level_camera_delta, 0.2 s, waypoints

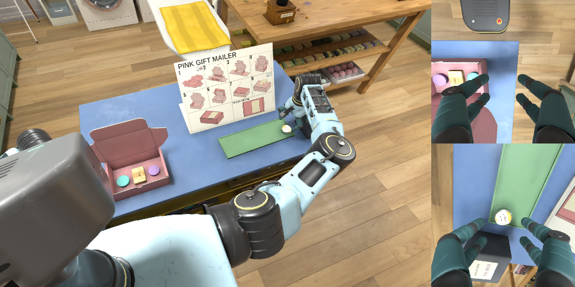R 325 741 617, 5 99 11, -61 -5 79, 57, tips 18 -37 131, 19 37 131, -19 37 131, -19 -37 131. L -411 689 302, 0 100 0, -94 0 -35, 46, tips 19 31 131, 19 -31 131, -19 -31 131, -19 31 131. Base. Camera 1627, 2 83 56, 100 -2 0

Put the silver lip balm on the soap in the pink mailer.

R499502501500500500494t500505500i500495500m500495500r500505500 L500500500500500500501t500500500i500499500m500500500r500500500 B500500500
